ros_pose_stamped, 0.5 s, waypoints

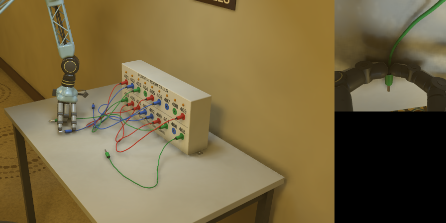R 458 168 4, -21 -4 -98, -9 -99 6, 2, tips 0 -16 156, 30 126 155, 0 10 160, -30 121 160. Base. Camera 136 -1589 888, 40 81 -43, 90 -43 3
pose: {position: {x: 0.4577, y: 0.1677, z: 0.0036}, orientation: {x: 0.993, y: -0.047, z: -0.105, w: 0.027}}
gripper: {position: 0.0024}
thumb: {thumb_x: 0.0000, thumb_y: -0.0158, thumb_z: 0.1564}
index: {index_x: 0.0303, index_y: 0.1264, index_z: 0.1554}
middle: {middle_x: 0.0000, middle_y: 0.0099, middle_z: 0.1597}
ring: {ring_x: -0.0303, ring_y: 0.1209, ring_z: 0.1604}
base: {forward: 0.0000, left: 0.0000, turn_left: 0.000}

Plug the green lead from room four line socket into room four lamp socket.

pose: {position: {x: 0.4569, y: 0.1668, z: 0.0006}, orientation: {x: 0.993, y: -0.048, z: -0.107, w: 0.027}}
gripper: {position: 0.0000}
thumb: {thumb_x: 0.0000, thumb_y: -0.0084, thumb_z: 0.1535}
index: {index_x: 0.0303, index_y: 0.1184, index_z: 0.1624}
middle: {middle_x: 0.0000, middle_y: -0.0024, middle_z: 0.1532}
ring: {ring_x: -0.0303, ring_y: 0.1091, ring_z: 0.1685}
base: {forward: 0.0001, left: 0.0000, turn_left: 0.000}
